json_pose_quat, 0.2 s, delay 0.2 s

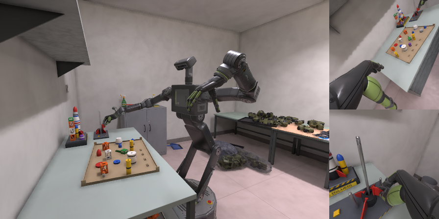R 558 -627 83, 58 16 -80, 42 -90 13, 0, tips 15 41 123, 24 52 126, 6 53 125, -10 43 56, -22 42 51. L 442 499 365, 1 -1 -100, -76 65 -1, 96, tips 15 12 123, 21 -106 124, 4 -106 125, -13 -107 122, -28 -104 102. Base. Camera 942 900 459, -59 -79 -15, -80 60 0
{"right": {"position": [0.558, -0.627, 0.083], "rotation": [0.009, -0.921, -0.223, -0.318], "gripper": 0.000, "thumb": [0.015, 0.041, 0.123], "index": [0.024, 0.052, 0.126], "middle": [0.006, 0.053, 0.125], "ring": [-0.010, 0.043, 0.056], "little": [-0.022, 0.042, 0.051]}, "left": {"position": [0.442, 0.499, 0.365], "rotation": [0.001, -0.420, 0.908, -0.006], "gripper": 0.096, "thumb": [0.015, 0.012, 0.123], "index": [0.021, -0.106, 0.124], "middle": [0.004, -0.106, 0.125], "ring": [-0.013, -0.107, 0.122], "little": [-0.028, -0.104, 0.102]}, "base": [0.000, 0.000, 0.000]}

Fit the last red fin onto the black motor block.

{"right": {"position": [0.558, -0.627, 0.079], "rotation": [0.009, -0.922, -0.223, -0.318], "thumb": [0.022, 0.082, 0.096], "index": [0.016, 0.024, 0.109], "middle": [0.004, 0.030, 0.109], "ring": [-0.011, 0.042, 0.056], "little": [-0.021, 0.041, 0.051]}}
